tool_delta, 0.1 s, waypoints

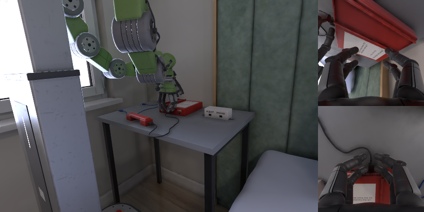R 30 250 951, -4 100 -5, -76 0 65, 13, tips 19 -15 146, 18 14 146, -18 16 147, -18 -16 147. L 106 189 1073, 45 86 -25, 28 13 95, 61, tips 18 40 147, 18 -37 147, -18 -41 147, -18 40 147. Base. Camera 1007, -2 23 97, 100 7 0

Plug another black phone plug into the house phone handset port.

R496492470500499500533t500483501i500517501m500517500r500483500 L529511481497508460478t500488500i500512500m500512500r500488500 B500500500
